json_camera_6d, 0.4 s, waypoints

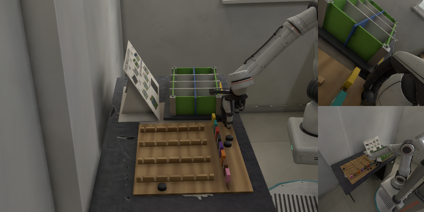R 306 70 1936, 3 90 44, 0 -44 90, 25, tips 21 42 177, 34 87 178, 9 89 178, -14 57 93, -30 55 84. Base. Camera 941, -3 -90 -43
{"arm": {"position": [0.306, 0.070, 1.936], "rotation": [-1.000, 0.028, 0.008, -0.005, -0.437, 0.900], "gripper": 0.025, "thumb": [0.021, 0.042, 0.177], "index": [0.034, 0.087, 0.178], "middle": [0.009, 0.089, 0.178], "ring": [-0.014, 0.057, 0.093], "little": [-0.030, 0.055, 0.084]}, "base": [0.000, 0.000, 0.000]}

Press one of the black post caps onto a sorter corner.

{"arm": {"position": [0.306, 0.065, 1.934], "rotation": [-0.999, 0.030, 0.009, -0.005, -0.440, 0.898], "gripper": 0.008, "thumb": [0.022, 0.057, 0.173], "index": [0.033, 0.080, 0.176], "middle": [0.009, 0.082, 0.176], "ring": [-0.014, 0.057, 0.086], "little": [-0.029, 0.057, 0.078]}, "base": [0.000, 0.000, 0.000]}
